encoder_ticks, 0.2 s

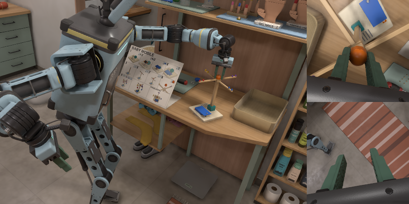R joints 118 140 -83 111 111 -94 121, 116 -609 285, 39 25 -89, 55 -83 1, 42. L joints 105 25 -82 51 -95 96 104, 632 266 250, 0 0 -100, -98 19 0, 27. Torso joints 486. Base. Camera 436 -1163 900, -10 84 -53, 98 17 8
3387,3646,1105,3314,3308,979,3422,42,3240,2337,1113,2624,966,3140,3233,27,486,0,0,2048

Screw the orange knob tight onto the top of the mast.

3387,3646,1105,3314,3308,979,3423,42,3238,2336,1112,2622,966,3139,3227,0,486,0,0,2048
